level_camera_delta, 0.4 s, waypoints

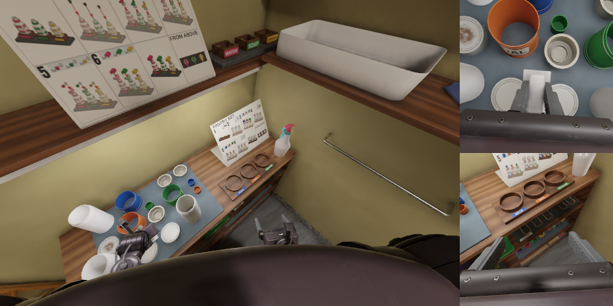R 167 672 163, -10 62 78, 99 0 13, 104. L -364 753 126, -28 91 32, 72 -2 69, 23. Base. Head -7 53. Camera 1649, 0 80 61, 100 0 0

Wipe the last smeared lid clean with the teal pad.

R501500500500501501500 L497479545502534505494 B500500500
